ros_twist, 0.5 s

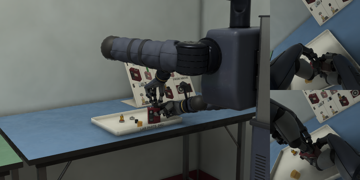R 510 -3 51, 54 73 -42, 80 -60 0, 23, tips 15 28 124, 25 65 126, 7 66 125, -10 43 56, -22 42 51. L 506 -6 100, 0 -1 -100, -100 7 0, 18, tips 16 -29 124, 24 -62 125, 5 -63 125, -10 -43 56, -22 -41 51. Base. Camera -810 1141 532, 77 -60 -21, -62 -79 -2

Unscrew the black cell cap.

right_twist: {linear: {x: 0.000, y: 0.000, z: 0.000}, angular: {x: 0.00, y: 0.00, z: 0.00}}
right_gripper: {position: 0.008}
right_thumb: {thumb_x: 0.000, thumb_y: 0.000, thumb_z: 0.000}
right_index: {index_x: 0.000, index_y: 0.000, index_z: 0.000}
right_middle: {middle_x: 0.000, middle_y: 0.000, middle_z: 0.000}
right_ring: {ring_x: 0.000, ring_y: 0.000, ring_z: 0.000}
right_little: {little_x: 0.000, little_y: 0.000, little_z: 0.000}
left_twist: {linear: {x: 0.000, y: 0.000, z: -0.001}, angular: {x: 0.01, y: 0.00, z: 1.41}}
left_gripper: {position: 0.003}
left_thumb: {thumb_x: -0.003, thumb_y: 0.006, thumb_z: 0.003}
left_index: {index_x: 0.001, index_y: -0.003, index_z: 0.002}
left_middle: {middle_x: 0.001, middle_y: -0.003, middle_z: 0.001}
left_ring: {ring_x: 0.000, ring_y: 0.000, ring_z: 0.000}
left_little: {little_x: 0.000, little_y: 0.000, little_z: 0.000}
cmd_vel: {linear: {x: 0.000, y: 0.000}, angular: {z: 0.000}}
